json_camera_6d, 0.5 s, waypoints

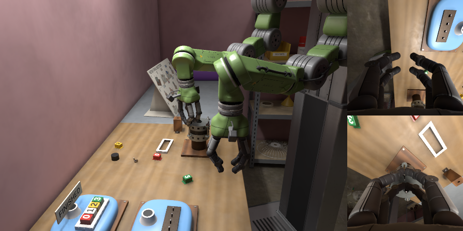R 68 20 1059, 12 89 43, -54 -30 79, 0, tips 19 -7 145, 18 5 145, -18 5 145, -18 -4 145. L 144 131 703, 3 93 37, -99 -2 14, 20, tips 18 18 147, 18 -18 147, -18 -18 147, -18 18 147. Base. Camera 563, -4 -93 -37
{"right": {"position": [0.068, 0.020, 1.059], "rotation": [-0.833, 0.330, -0.445, -0.540, -0.301, 0.786], "gripper": 0.000, "thumb": [0.019, -0.007, 0.145], "index": [0.018, 0.005, 0.145], "middle": [-0.018, 0.005, 0.145], "ring": [-0.018, -0.004, 0.145]}, "left": {"position": [0.144, 0.131, 0.703], "rotation": [-0.134, 0.373, -0.918, -0.990, -0.020, 0.137], "gripper": 0.020, "thumb": [0.018, 0.018, 0.147], "index": [0.018, -0.018, 0.147], "middle": [-0.018, -0.018, 0.147], "ring": [-0.018, 0.018, 0.147]}, "base": [0.000, 0.000, 0.000]}

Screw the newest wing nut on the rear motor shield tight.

{"right": {"position": [0.069, 0.023, 1.051], "rotation": [-0.875, -0.050, 0.482, 0.467, -0.351, 0.812], "gripper": 0.000, "thumb": [0.018, 0.032, 0.112], "index": [0.018, -0.046, 0.089], "middle": [-0.018, -0.046, 0.090], "ring": [-0.018, 0.046, 0.089]}, "left": {"position": [0.145, 0.130, 0.703], "rotation": [-0.137, 0.373, -0.918, -0.990, -0.022, 0.139], "gripper": 0.020, "thumb": [0.018, 0.018, 0.147], "index": [0.018, -0.018, 0.147], "middle": [-0.018, -0.018, 0.147], "ring": [-0.018, 0.018, 0.147]}, "base": [0.000, 0.000, 0.000]}
